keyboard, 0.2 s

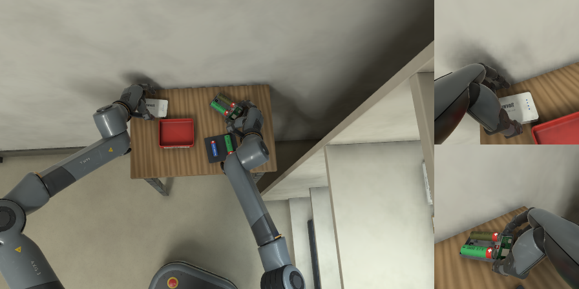R 79 1162 386, -52 76 39, 67 7 74, 33, tips 18 13 124, 27 80 125, 6 45 64, -14 43 56. L -193 1138 408, 37 93 1, 13 -4 -99, 45, tips 17 -4 124, 27 -89 125, 6 -44 75, -13 -40 67. Base. Camera 1176, 2 97 24, 100 -2 0

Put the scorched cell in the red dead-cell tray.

R> x15 L> d17 r9 w2
